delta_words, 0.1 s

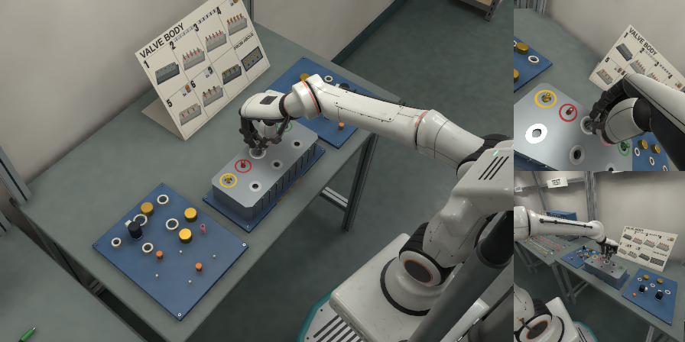R 7 1105 898, -1 100 3, -78 -3 63, 2, tips 21 54 177, 34 78 178, 9 76 178, -14 59 84, -31 58 76. Base. Camera 1224, 0 81 59, 100 0 0

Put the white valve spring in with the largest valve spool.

R down 12 tipaway 0 close 2t499504499i498497499m500499499r500500500l500500500 B500500500
